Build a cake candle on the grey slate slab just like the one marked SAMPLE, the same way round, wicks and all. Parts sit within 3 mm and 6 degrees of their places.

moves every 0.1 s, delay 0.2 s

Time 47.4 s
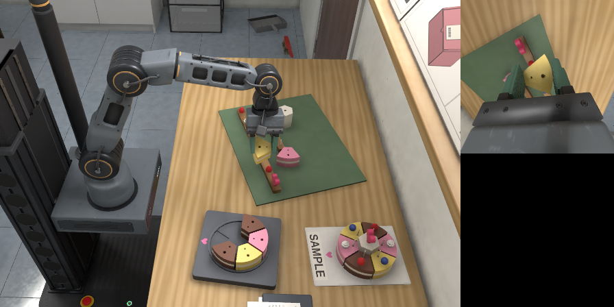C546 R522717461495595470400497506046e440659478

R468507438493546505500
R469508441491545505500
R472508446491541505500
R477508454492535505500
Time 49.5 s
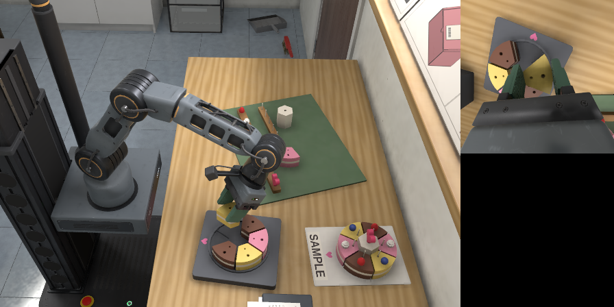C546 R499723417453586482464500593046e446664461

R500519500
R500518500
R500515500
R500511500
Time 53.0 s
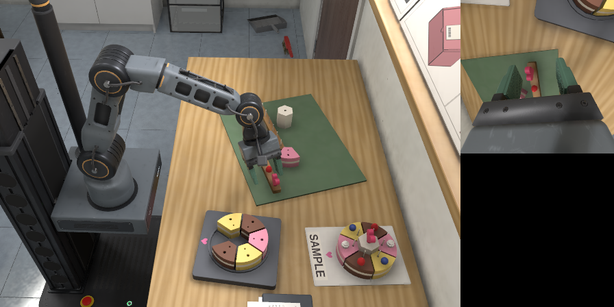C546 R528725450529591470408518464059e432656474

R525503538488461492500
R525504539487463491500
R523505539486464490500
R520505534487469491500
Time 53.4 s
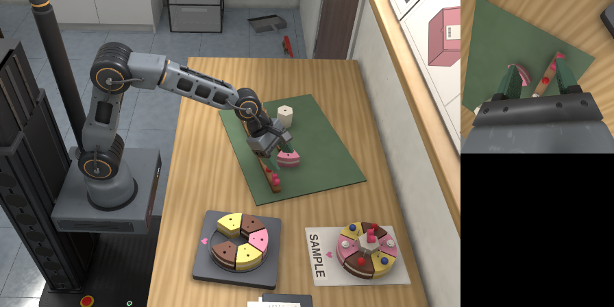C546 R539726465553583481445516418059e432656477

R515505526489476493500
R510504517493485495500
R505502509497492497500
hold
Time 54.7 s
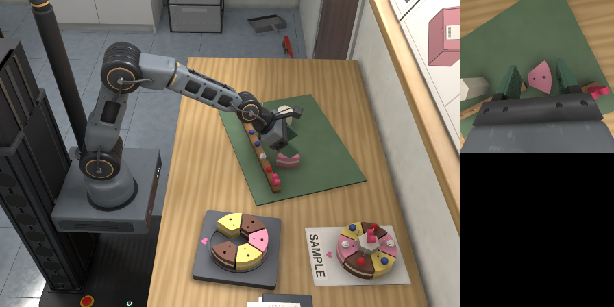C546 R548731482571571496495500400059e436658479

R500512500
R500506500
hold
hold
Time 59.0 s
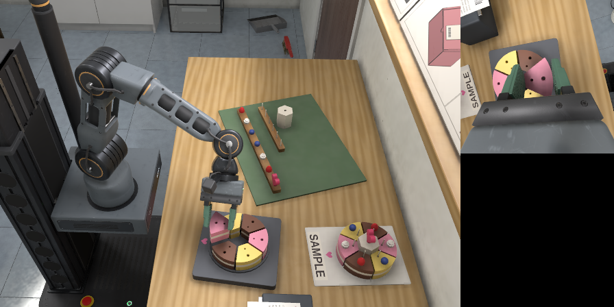C546 R494721405489571430401500516046e426655470

R501513500
R500518501
R500520500
R500518500
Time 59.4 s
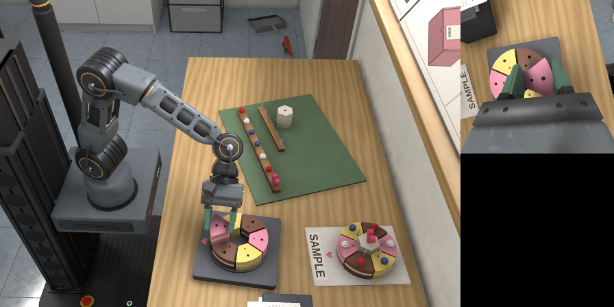C546 R494725405489570429401500515046e427655470

R500514500
R500511500
R499507500
hold
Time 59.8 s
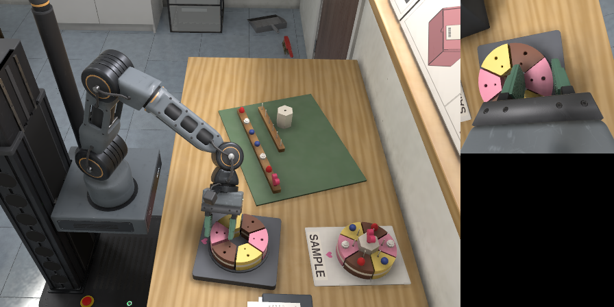C546 R494733405490570429401500515046e430656469

hold
R499504500
hold
hold
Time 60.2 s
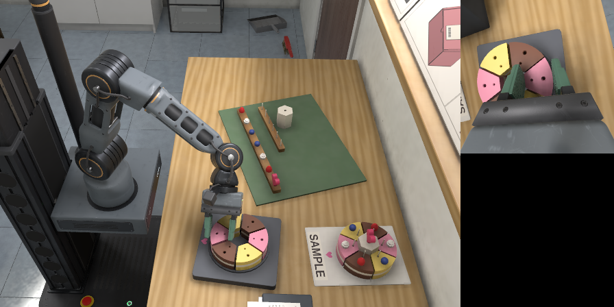C546 R494733405490570429401501515046e430656469

R500500500
R500497500
R500496501
R500497501
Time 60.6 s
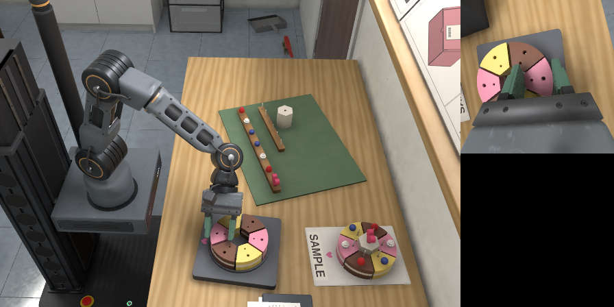C546 R494732406490570430401500515046e430656469

R500501501
R500504500
R500504500
R500504500
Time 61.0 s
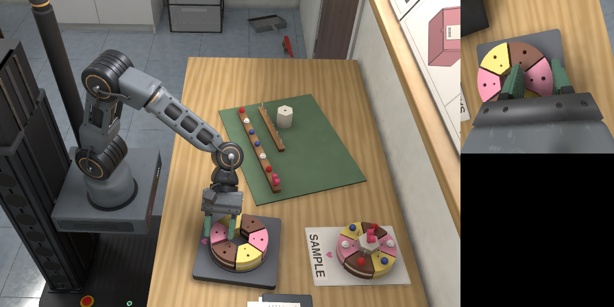C546 R494732406489570430401500515046e430656469

hold
hold
R499501501
hold
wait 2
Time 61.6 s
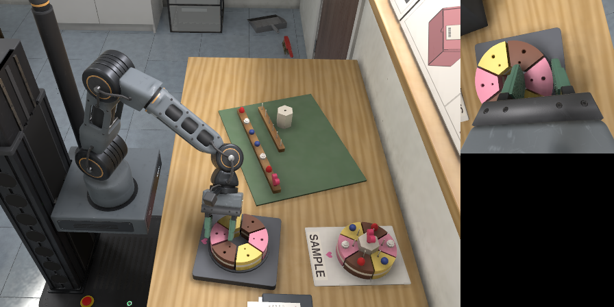C546 R494733406490570430401500515046e430656469

hold
R500500500
hold
hold
hold
R500500500500500500512
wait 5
R500498500
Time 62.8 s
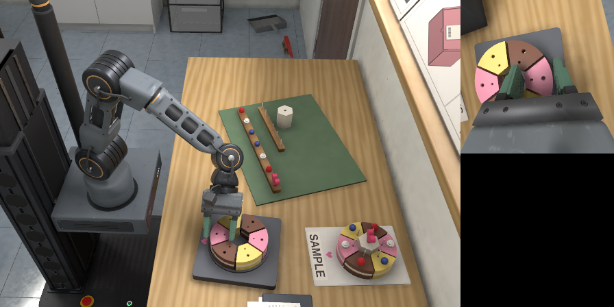C546 R494733406489570430401500515056e430656469

R500494500
R500489501
R500484501
R502483504500497499500
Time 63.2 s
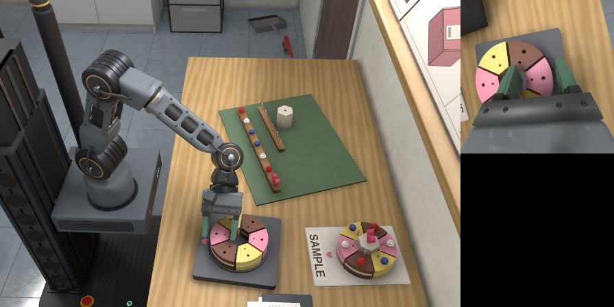C546 R494732406489570430401500515058e430656469

R506486510499490498500
R512490519497482497500
R520491530495472495500
R526491539495464493500
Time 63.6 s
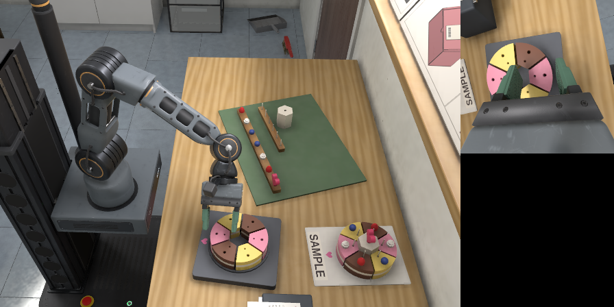C546 R495726408495570429400501509058e426655471

R528491546495460492500
R529491549496459493500
R529492551496459494500
R529493552496459495500
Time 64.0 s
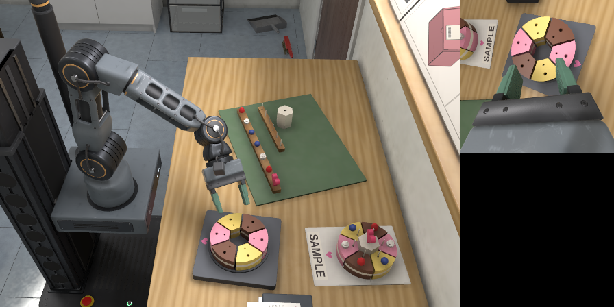C546 R505722423534564431408509462058e414653476

R528495553497460496500
R527495554497461497500
R526496554498461497500
R526497556498460498500
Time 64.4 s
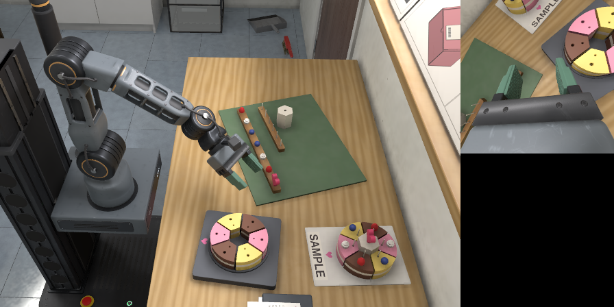C546 R517719445571557459444511418058e406653478

R524498556498461500500
R524499556497461501500
R522500556497460502500
R522501557497459502500
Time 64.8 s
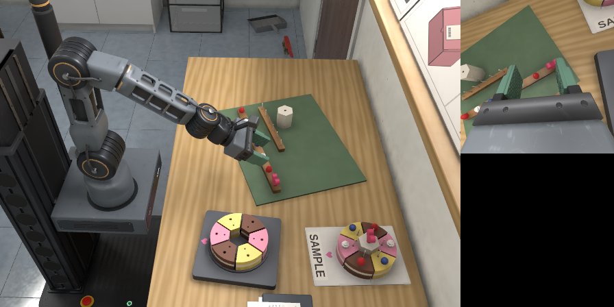C546 R528718470583555506503508400058e412653477

R520503557497459502500
R519504556497459502500
R519505556496458503500
R518506555495457502500
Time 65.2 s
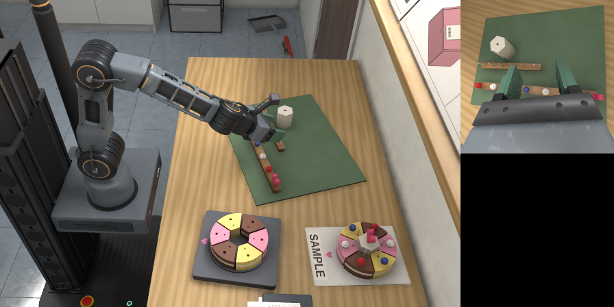C546 R535719491569558543551505414058e424654476

R516508554494457502500
R514509552493459501500
R513508544493466500500
R509506532495474499500
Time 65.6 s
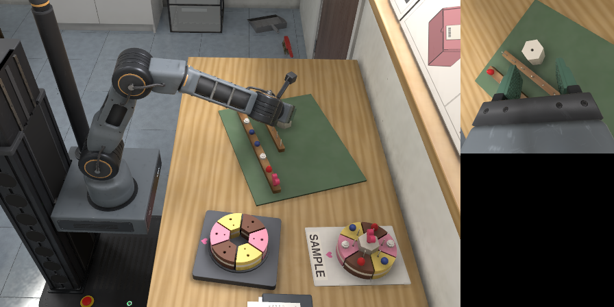C546 R542721514531565570591503458058e446662478

R505504519497484499500
R502503509499492499500
R501500503
hold
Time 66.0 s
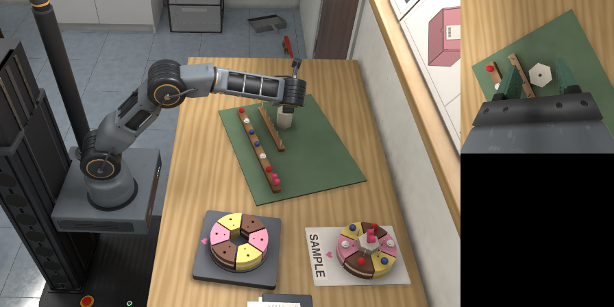C546 R546724528503570571600501496058e462673483

hold
hold
R500505500
R499510500499500501500
R499516500
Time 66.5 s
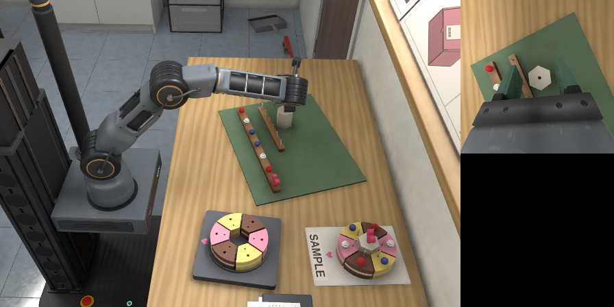C546 R546724529501570571600500498058e463674484

R499519500
R500518500
R500513500
R500507500
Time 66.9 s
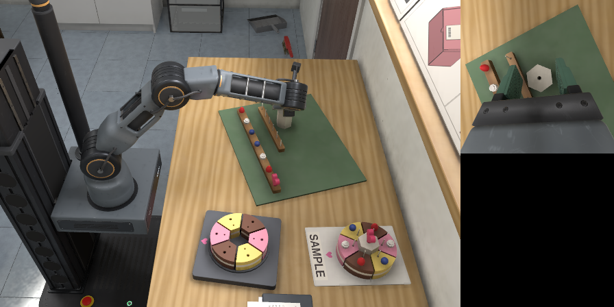C546 R546730529501571570600501498058e463675484

hold
hold
hold
R500499500500500500483
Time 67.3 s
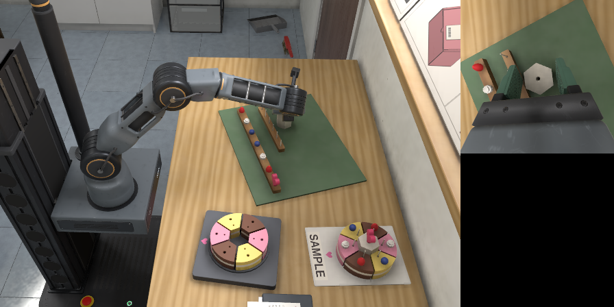C546 R546734529501571570600501498058e464676484

hold
R500500500
hold
hold
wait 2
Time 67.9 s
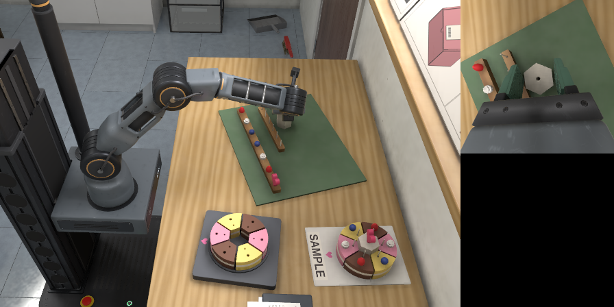C546 R546734529501571570600501498049e464676484

hold
R500497500500500500495
R500491500
R500483500
R500477500
R499476496501503500500
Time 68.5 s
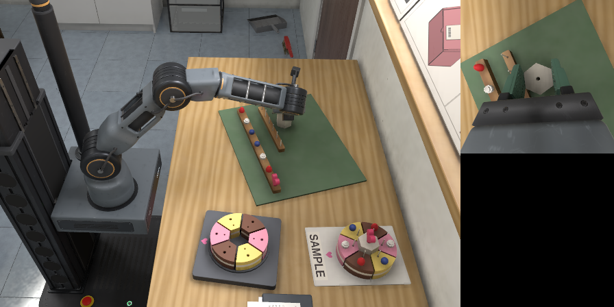C546 R546732529501571570600501498045e464676484

R497480489502508501500
R495484478505517500500
R492486465507527499500
R489487453508535498500
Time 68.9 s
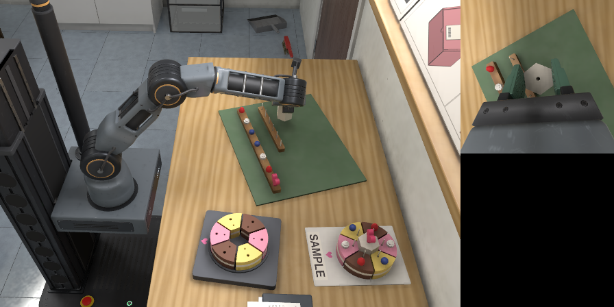C546 R546724527504570571600501493045e460672483

R487489446507540497500
R485490443506543497500
R484491443505543496500
R484492443504542496500
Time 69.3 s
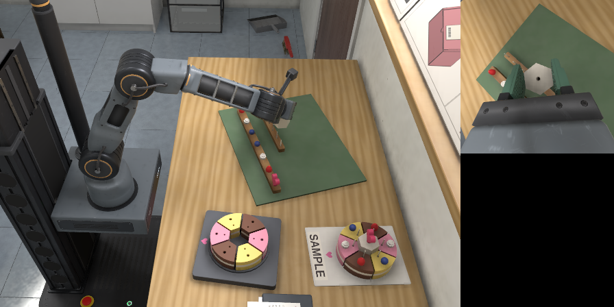C546 R542718509540562568586502449045e441660477

R483494443504541496500
R483494444503541496500
R483496444502540497500
R483497445502539498500
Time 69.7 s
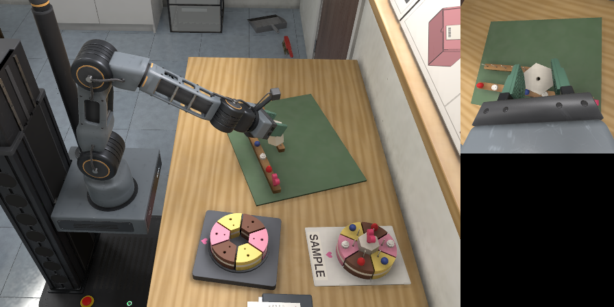C546 R534715483579554531535503406045e415653476

R484497445503539499500
R483498446503538500500
R483500446503539501500
R482502446503539503500
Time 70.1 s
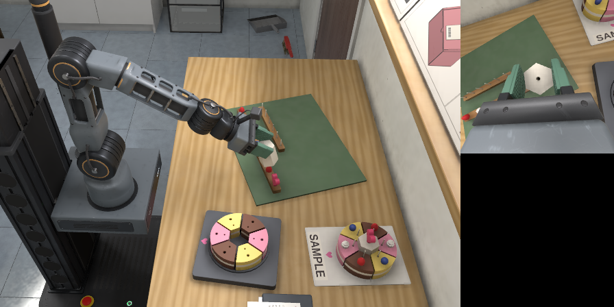C546 R527713463586551491486506401045e408653477

R483501445504540504500
R482502446505540505500
R482503447505541506500
R482505447506542506500
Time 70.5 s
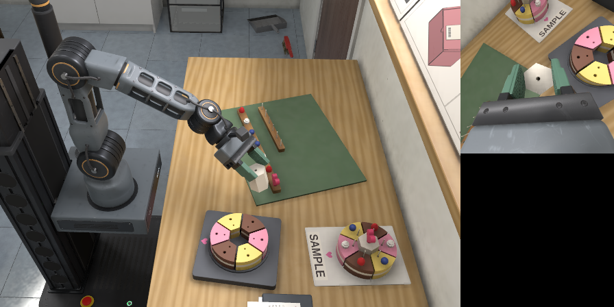C546 R519713440567555450435509424045e409653477

R482506448507543507500
R484506452507540507500
R486505458506535506500
R491504470505525503500
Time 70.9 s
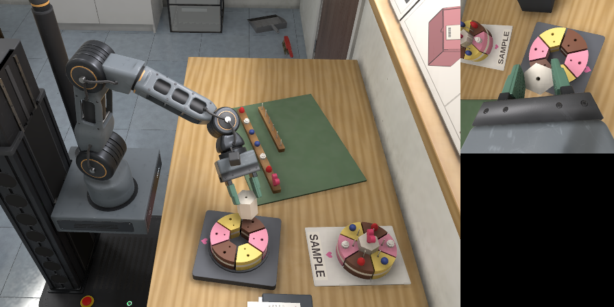C546 R511716418523565427403506474045e422654474

R495503482503515502500
R499501493501507501500
hold
hold
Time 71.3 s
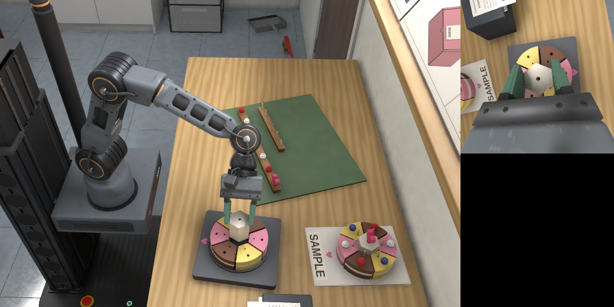C546 R506718404491571430401500513045e434658468

hold
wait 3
R500500499
R499502499
R499504499500501500500
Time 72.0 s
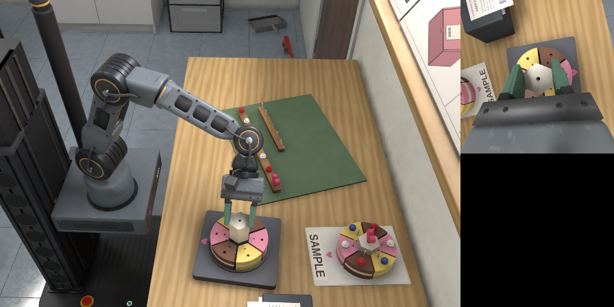C546 R506718404489571430401500515045e435658467

R500505500
R500506500
R500506500
R500505500
